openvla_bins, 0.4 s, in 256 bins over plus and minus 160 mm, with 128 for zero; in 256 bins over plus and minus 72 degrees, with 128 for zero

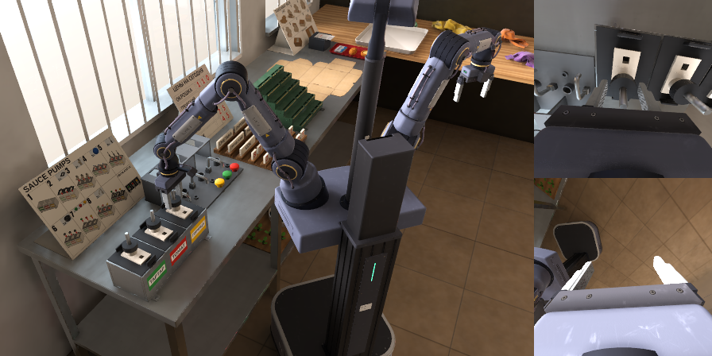R 772 -312 1783, 0 79 62, 95 -19 24, 110. L -321 76 1622, 0 79 61, -43 55 -71, 55. Base. Camera 1232, 0 -79 -62

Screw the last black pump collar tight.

128 128 128 128 128 128 255 128 128 128 128 128 128 74 128 128 128
